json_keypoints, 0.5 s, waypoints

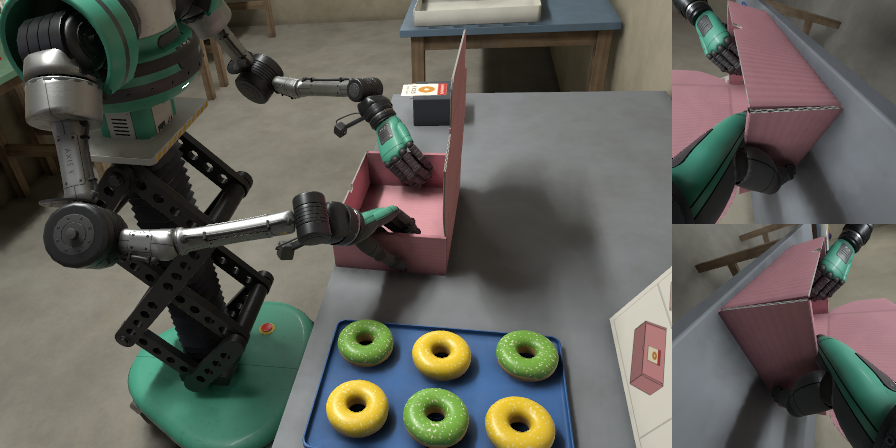R 531 -219 826, 63 0 -78, 6 100 5, 6, tips 17 38 124, 21 59 124, 4 60 124, -12 60 121, -27 60 109. L 538 67 821, 64 4 -77, -3 100 3, 6, tips 15 -37 124, 21 -57 125, 4 -58 124, -13 -60 121, -27 -59 109. Base. Camera 625 -989 1442, -21 80 -56, 98 19 -10
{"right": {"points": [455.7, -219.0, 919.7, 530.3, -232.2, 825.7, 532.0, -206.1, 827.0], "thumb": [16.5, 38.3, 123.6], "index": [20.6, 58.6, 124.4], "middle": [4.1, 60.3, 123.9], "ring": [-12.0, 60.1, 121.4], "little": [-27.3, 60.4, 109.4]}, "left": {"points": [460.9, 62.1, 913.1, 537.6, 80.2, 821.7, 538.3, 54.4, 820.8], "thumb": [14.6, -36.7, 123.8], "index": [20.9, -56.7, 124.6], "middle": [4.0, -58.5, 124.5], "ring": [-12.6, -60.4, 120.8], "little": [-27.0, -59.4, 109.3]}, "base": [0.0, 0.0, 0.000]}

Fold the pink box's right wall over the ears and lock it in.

{"right": {"points": [472.7, -238.6, 915.6, 549.0, -248.0, 822.9, 550.2, -228.0, 824.0], "thumb": [15.0, 48.3, 120.0], "index": [20.8, 55.3, 123.3], "middle": [4.1, 59.8, 123.7], "ring": [-11.8, 58.3, 120.3], "little": [-27.5, 58.9, 108.4]}, "left": {"points": [477.7, 44.8, 911.6, 555.2, 58.7, 820.5, 555.6, 38.7, 820.0], "thumb": [15.9, -47.6, 120.3], "index": [20.7, -52.6, 123.2], "middle": [4.0, -57.3, 124.0], "ring": [-12.6, -60.3, 120.7], "little": [-27.1, -59.2, 109.2]}, "base": [0.1, 0.0, 0.000]}
